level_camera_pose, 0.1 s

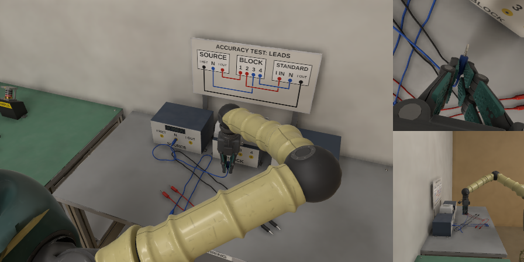R 89 883 915, -1 100 -1, 99 1 -15, 11. Base. Camera 975, -2 61 79, 100 4 0
R522721479499600499599501485011 B500500500

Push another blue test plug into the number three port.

R527725481499600499594500467000
